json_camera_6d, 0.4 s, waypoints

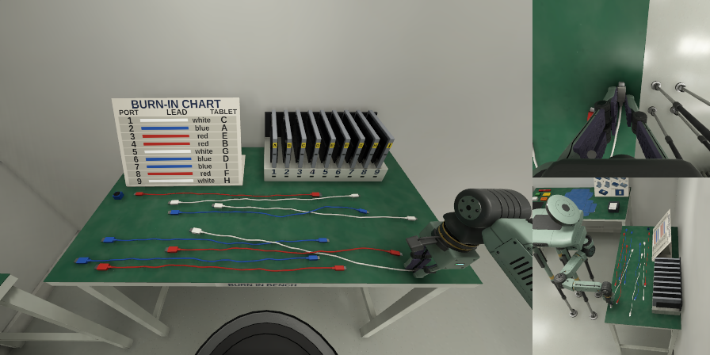R 385 230 532, 0 72 69, 1 69 -72, 11. Base. Head 0 43. Camera 1352, 0 -73 -69
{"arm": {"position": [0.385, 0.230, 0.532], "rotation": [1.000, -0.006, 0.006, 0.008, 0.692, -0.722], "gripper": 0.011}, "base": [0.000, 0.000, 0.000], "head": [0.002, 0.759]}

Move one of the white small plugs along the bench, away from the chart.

{"arm": {"position": [0.385, 0.230, 0.532], "rotation": [1.000, -0.006, 0.006, 0.008, 0.691, -0.722], "gripper": 0.029}, "base": [0.000, 0.000, 0.000], "head": [0.002, 0.759]}
